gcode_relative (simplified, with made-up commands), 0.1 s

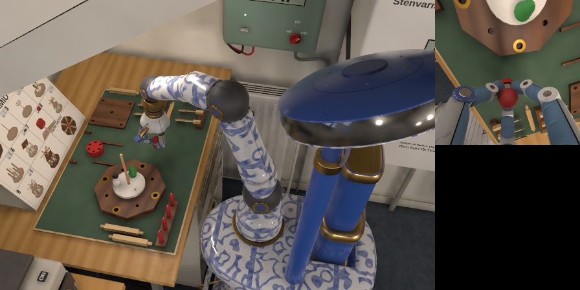R 426 -186 928, 8 -4 -100, 67 -74 8, 10, tips 0 -14 146, 11 7 146, -10 6 146. Base. Camera 52 721 2062, 12 -63 -77, -98 -19 0

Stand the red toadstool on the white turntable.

G91 G1 X0.1 Y26.5 Z0.9 A-0.8 B-0.4 C1.8 S0.0
